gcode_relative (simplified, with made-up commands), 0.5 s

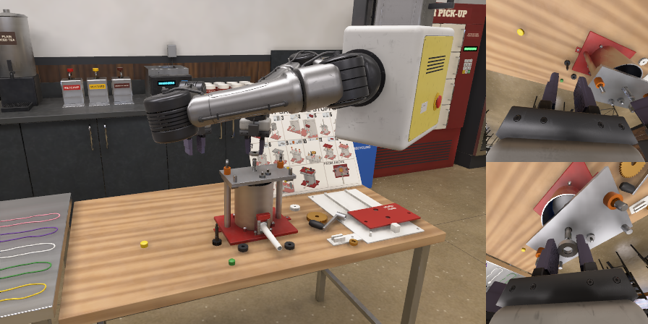R 391 86 273, 0 0 -100, -87 -49 0, 32. L 501 250 289, -1 0 -100, -34 -94 0, 29. Base. Camera -325 1006 631, 60 -73 -33, -77 -64 1

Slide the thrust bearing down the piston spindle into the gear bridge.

T1 G91 G1 X0.4 Y-0.3 Z-34.9 A0.0 B0.0 C0.0 S21.7
T2 G91 G1 X0.0 Y0.0 Z0.0 A0.0 B0.0 C0.0 S28.6
